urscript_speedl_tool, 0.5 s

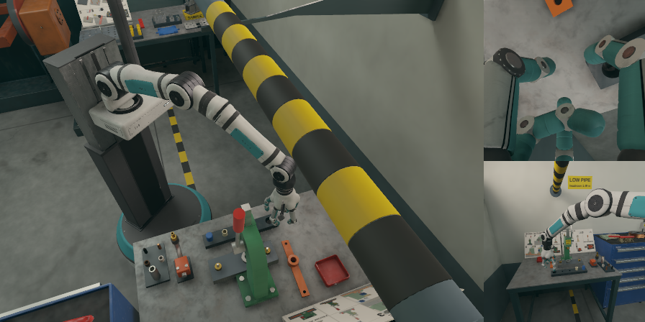R 141 986 627, 10 99 -7, -39 11 92, 74, tips 0 -29 146, 43 -14 146, 47 64 147, -15 21 146, 20 7 93. Base. Camera 1065, -2 73 68, 100 3 0

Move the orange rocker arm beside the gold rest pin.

speedl(in_tool([-0.001, -0.002, 0.002, 0.00, 0.00, 0.00]), a=5)
rq_move(135)
set_thumb([0.000, 0.000, 0.000])
set_index([0.000, 0.000, 0.000])
set_middle([0.000, 0.000, 0.000])
set_ring([0.000, 0.000, 0.000])
set_little([0.000, 0.000, 0.000])
set_base([0.163, -0.005, 0.000])
